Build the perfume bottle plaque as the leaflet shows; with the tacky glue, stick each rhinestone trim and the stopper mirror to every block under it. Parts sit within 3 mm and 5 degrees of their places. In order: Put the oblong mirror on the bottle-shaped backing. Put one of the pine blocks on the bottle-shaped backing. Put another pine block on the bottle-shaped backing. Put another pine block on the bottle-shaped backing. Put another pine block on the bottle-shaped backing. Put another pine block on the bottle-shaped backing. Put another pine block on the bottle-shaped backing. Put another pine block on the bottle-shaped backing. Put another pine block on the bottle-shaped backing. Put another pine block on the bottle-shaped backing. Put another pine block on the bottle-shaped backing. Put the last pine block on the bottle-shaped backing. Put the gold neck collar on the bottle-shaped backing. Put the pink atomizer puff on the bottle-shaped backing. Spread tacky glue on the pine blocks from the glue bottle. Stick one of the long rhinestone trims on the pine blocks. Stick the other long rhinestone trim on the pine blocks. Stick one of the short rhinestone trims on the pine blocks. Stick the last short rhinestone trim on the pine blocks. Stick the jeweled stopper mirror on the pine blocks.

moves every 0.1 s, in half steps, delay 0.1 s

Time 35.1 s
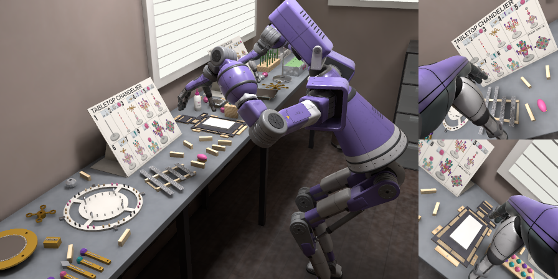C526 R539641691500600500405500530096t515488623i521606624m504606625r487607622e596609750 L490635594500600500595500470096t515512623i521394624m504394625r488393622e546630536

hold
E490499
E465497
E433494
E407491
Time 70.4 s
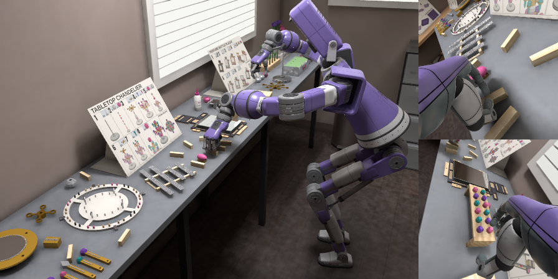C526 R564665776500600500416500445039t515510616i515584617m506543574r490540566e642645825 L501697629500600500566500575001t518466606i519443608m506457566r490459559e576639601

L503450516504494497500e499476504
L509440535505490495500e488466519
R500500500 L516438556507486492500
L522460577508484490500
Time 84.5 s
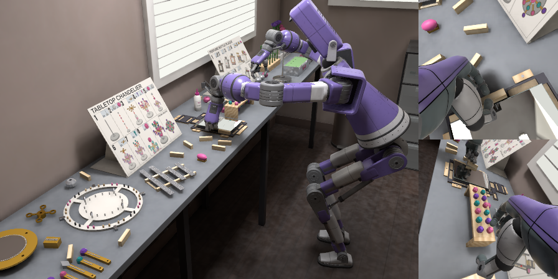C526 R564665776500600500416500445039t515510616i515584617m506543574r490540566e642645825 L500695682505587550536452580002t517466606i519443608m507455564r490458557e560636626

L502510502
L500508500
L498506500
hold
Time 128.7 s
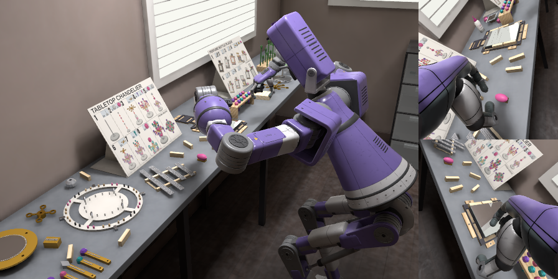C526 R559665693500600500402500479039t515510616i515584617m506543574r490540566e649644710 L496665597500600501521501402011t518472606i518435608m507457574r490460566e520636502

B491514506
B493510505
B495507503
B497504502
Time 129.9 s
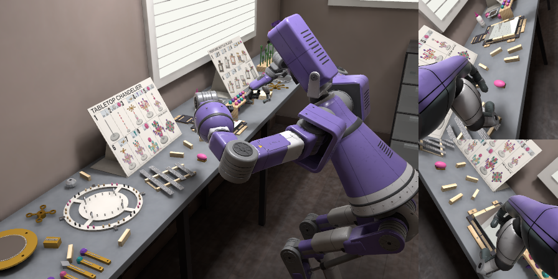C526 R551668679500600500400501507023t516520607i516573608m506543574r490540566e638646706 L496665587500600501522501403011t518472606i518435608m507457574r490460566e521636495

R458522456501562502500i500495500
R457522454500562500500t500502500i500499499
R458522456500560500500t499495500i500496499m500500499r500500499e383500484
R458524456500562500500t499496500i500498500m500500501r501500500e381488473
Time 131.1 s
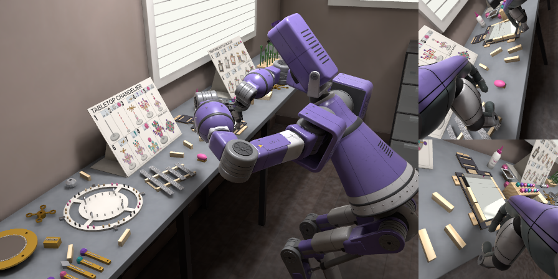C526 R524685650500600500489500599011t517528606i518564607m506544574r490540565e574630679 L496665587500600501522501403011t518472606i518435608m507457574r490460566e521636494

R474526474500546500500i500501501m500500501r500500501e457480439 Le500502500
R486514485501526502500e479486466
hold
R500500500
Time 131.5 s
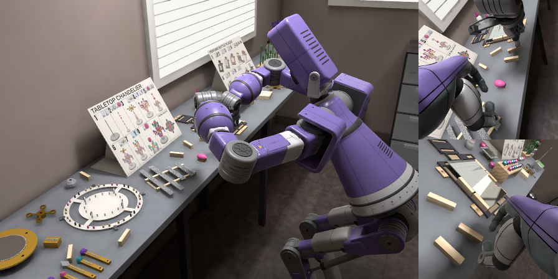C526 R520689646500600501516499599010t517529606i518565608m506544574r490540566e568627671 L496665587500600501522501403011t518472606i518435608m507457574r490460566e521635494

hold
R497504502
R490518514e499494498
R480532524499500498500e497498495
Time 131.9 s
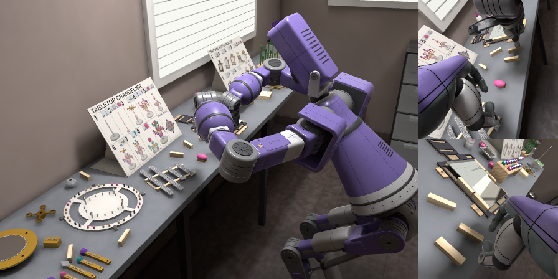C526 R519690646500600501516499599010t517529606i518565608m506544574r490540566e568627671 L496665587500600501522501403011t518472606i518435608m507457574r490460566e521635494

R480536524e496510498
R484534520e496518500
R491530513e499514503
R498526504
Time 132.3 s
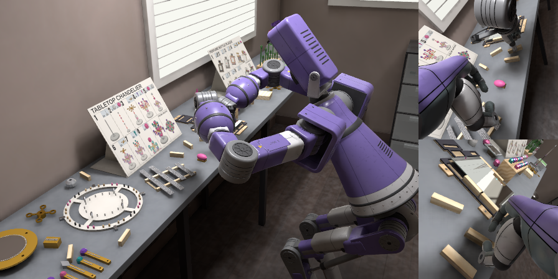C526 R515698651501600500516500599010t517529606i518565608m506544574r490540566e567629671 L496665587500600501522501403011t518472606i518435608m507457574r490460566e521636495

R498514501
hold
R500500500
hold
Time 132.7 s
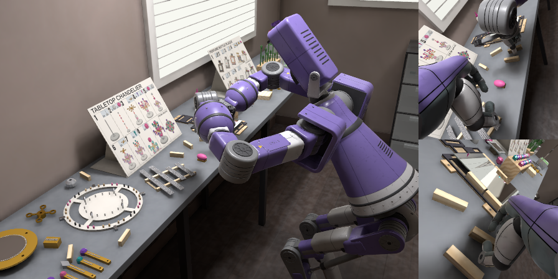C526 R515700651501600500516500599010t517529606i518565608m506544574r490540566e567630670 L496665587500600501522501403011t518472606i518435608m507457574r490460566e521636494

Rt500503500i500497500
Rt500505500i500495500
Ri500495500
Ri501495500
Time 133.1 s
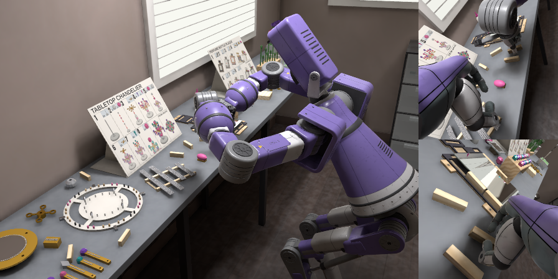C526 R515700651501600500516500599005t517532606i518562608m506544574r490540566e567630670 L496665587500600501522501403011t518472606i518435608m507457574r490460566e521636494

Ri501495500
Rt501501500i501495500
Rt500502500i500495500
Rt500500499i500498498
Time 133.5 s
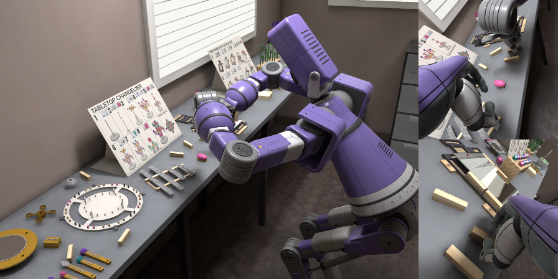C526 R515700652500600500516500599002t517534607i519557609m506544574r490540566e567630670 L496665587500600501522501403011t518472606i518435608m507457574r490460566e521636494

Rt501503498i501497497m500500497r500500497
Ri501497497
Rt501505498i501496498m500500497r500500497
Rt500504498m500500497r500500497
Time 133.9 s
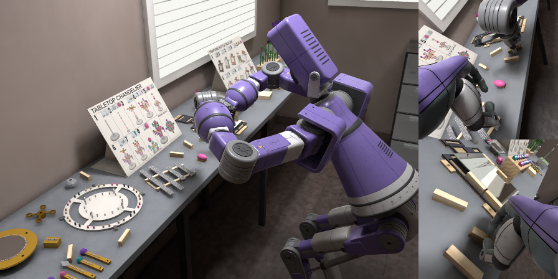C526 R515700651501600500516500599002t518534606i519557608m506544572r490540563e567630670 L496665587500600501522501403011t518472606i518435608m507457574r490460566e521636494

Rm500500497r500500497
Rm500500497r500500497
hold
Rm500500497r500501498 L497500495500498500500
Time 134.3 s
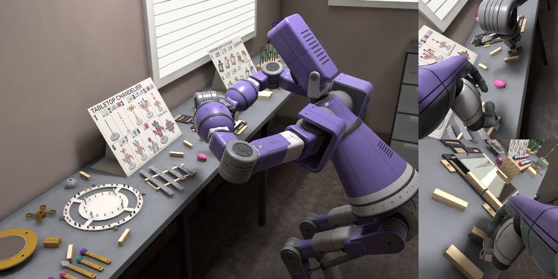C526 R515700651501600500516500599002t518534606i519557608m506544568r490540560e567630670 L496665587500600501522501403011t518472606i518435608m507457574r490460566e521636494

R500492500 L484506475500492500500
R500482500 L468510449500484500500
R502466503501494502500m500501498r500501499 L454514427500478500500
R506454510503484501500 L449514419500476500500
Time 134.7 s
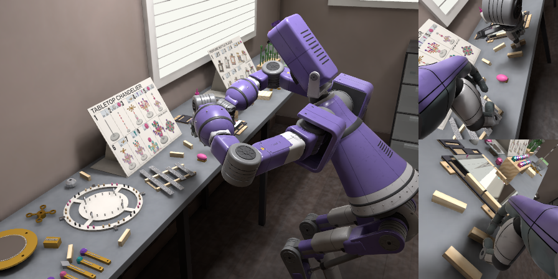C526 R515696652500600500514500599002t518534606i519557608m506544565r490541558e568628671 L490667577500600501533501406011t518472606i518435608m507457574r490460566e526638489

R513444525506468501500 L448516414500474500500
R519442542508454502500e556450548 L446516411498472501500
R529458557509448504500e573456560 L446516411498472501500
R534476569509444504500e589470570 L444518410500472500500
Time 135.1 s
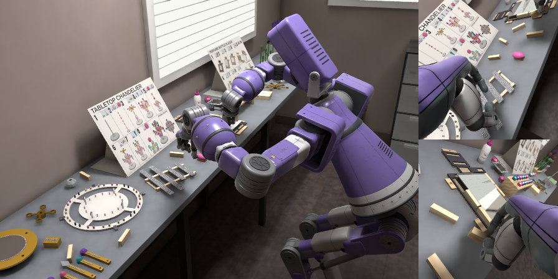C526 R518686659498600505488495599002t518534606i519557608m506545564r490542558e579619681 L480670560500600501549501413011t518472606i518435608m507457574r490460566e535642482

R538492575509446504500e602488575 L446518414500474500500
R539498577509446504500 L447516415497474499500
R540502579510446505500e624528573 L445516412497472499500
R541502580512446504500e636540566 L445516412498472501500
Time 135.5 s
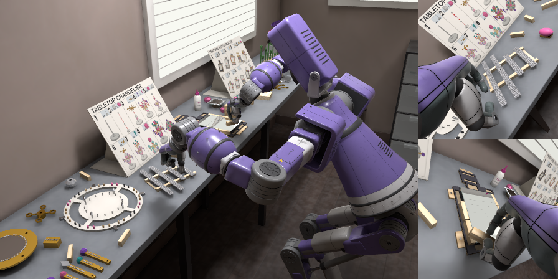C526 R526684675492599510449487585002t518534606i519557608m506545564r490542558e603620697 L468674541500600501566500425011t518472606i518435608m507457574r490460566e540643479

R539510577511446503500e634546548 L446516414498472501500
R536520572509448504500e634560536 L445516412498472501500
R529532557508456505500 L445516412498474501500
R521536541507468503500 L446516414498474501500
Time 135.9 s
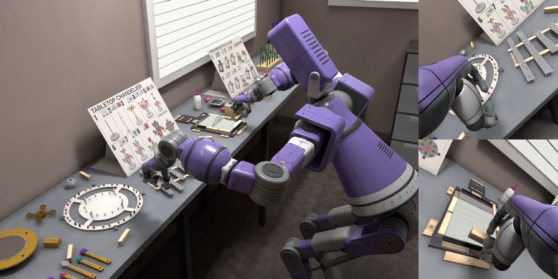C526 R534687691484598513421479558002t518534606i519557608m506545564r490542558e630631705 L456677522500600500580500440011t518472606i518435608m507457574r490460566e540643478

R511526521504482502500 L444518415498472501500
L444518415498472501500
L446524414498472501500
L446528418498474501500
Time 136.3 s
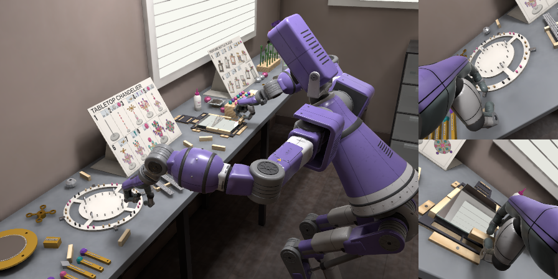C526 R536691695481597514415477547002t518534606i519557608m506545564r490542558e635634705 L443682500501600500592500460011t518472606i518435608m507457574r490460566e536642481

L454536430498476501500
L464536447499480503500
L482522471499488503500
hold
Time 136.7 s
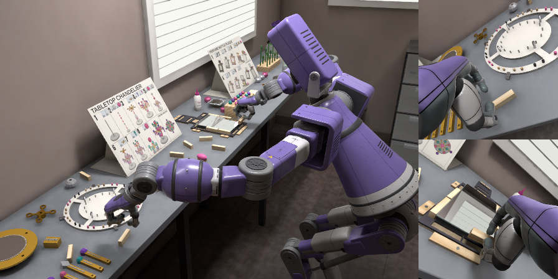C526 R536691695481597514415477548002t518534606i519557608m506545564r490542558e635634705 L435689488500600500596500473011t518472606i518435608m507457574r490460566e531643484

hold
hold
R501508502499498506500
R502516503497496514500
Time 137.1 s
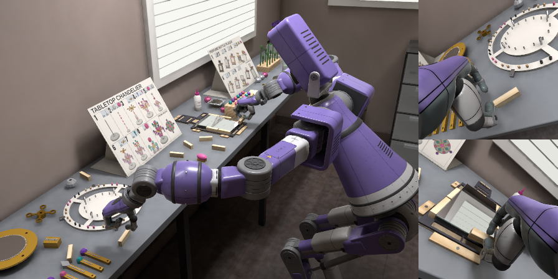C526 R536692695480597513415476547002t518534606i519557608m506545564r490542558e636634705 L435689488500600500596500474011t518472606i518435608m507457574r490460566e531643484

R502520503499496513500
R499518503501498509500
R498514501
R498512501501500502500
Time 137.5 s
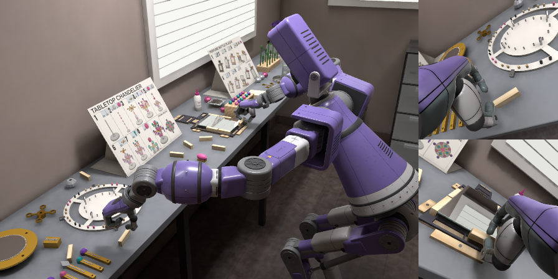C526 R536695696473595512416470546002t518534606i519557608m506545564r490542558e638638705 L435689488500600500596500473011t518472606i518435608m507457574r490460566e531643484

R498510501
R498508501
hold
R499502498
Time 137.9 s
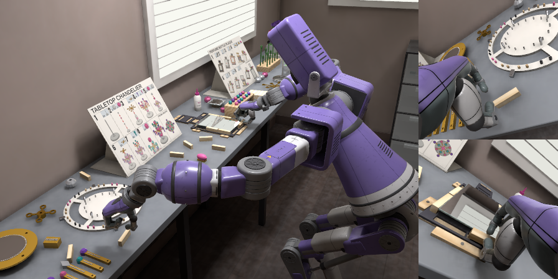C526 R535697696472595513416470546002t518534606i519557608m506545564r490542558e637639705 L435689488500600500596500473011t518472606i518435608m507457574r490460566e531643484

hold
R501502497
R501502497497500502500
R502502499493500504500
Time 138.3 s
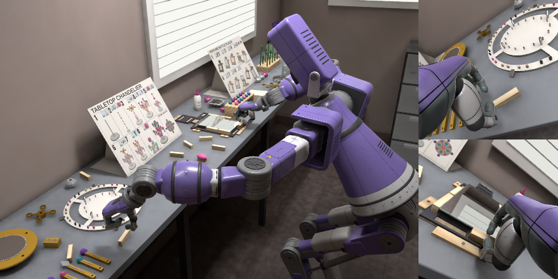C526 R535697696472595512416470546002t518534606i519557608m506545564r490542558e637639705 L435689488500600500596500473011t518472606i518435608m507457574r490460566e531643484

R502502503490500504500
R499502503491500501500
R499500503491500496500
R498500501490500492500
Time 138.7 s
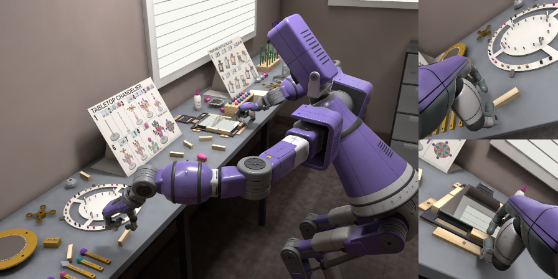C526 R535698696471595506417472548002t518534606i519557608m506545564r490542558e639639705 L435689488500600500596500473011t518472606i518435608m507457574r490460566e531643484

R498500501491500486500
R497502502490500480500
R495502503489500479500e472474501
R495500503490500480500
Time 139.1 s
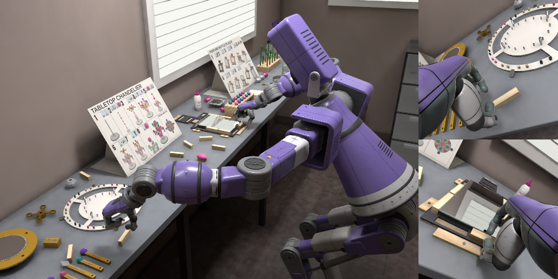C526 R535698696482598499414485550002t517534606i519557608m506545564r490542558e635635705 L435689488500600500596500473011t518472606i518435608m507457574r490460566e531642484

R497500502494500487500
L500502500
hold
hold
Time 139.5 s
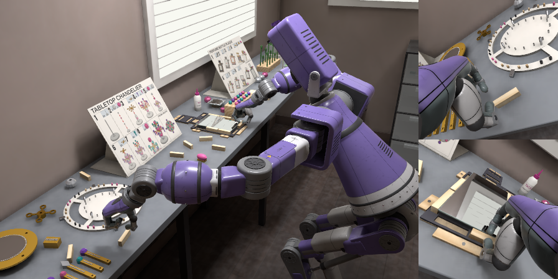C526 R535698696490599495414493550002t517534606i519557608m506545564r490542558e632634705 L435689488500600500596500473011t518472606i518435608m507457574r490460566e531642484

Ri500497499
Rt500501500i500499500
Rt500499500i500501500
Rt500498500
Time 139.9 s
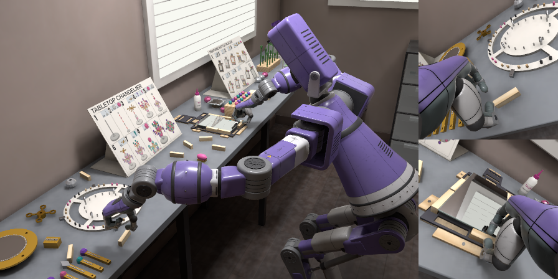C526 R535698696489599495414493550002t517534607i519557608m506545564r490542558e632634705 L435689488500600500596500473011t518472606i518435608m507457574r490460566e531642484

Rt500497500i500503500
Rt500494500i499508500m500499504r500499503
Rt500496500m500499507r500499505
Rt500498500m500499507r500499506
